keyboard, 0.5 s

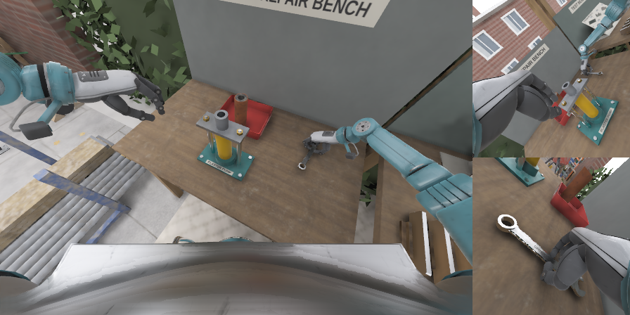R 341 589 404, -2 100 1, -80 -2 61, 6, tips 18 31 107, 18 60 109, 7 44 66. L -198 265 292, 31 93 21, -77 38 -52, 13, tips 15 -33 125, 21 -61 126, 4 -61 125. Base. Head 0 58. Camera 593, 0 85 53, 100 0 0

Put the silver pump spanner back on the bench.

R> d1 f4 w1 x6 L> x1
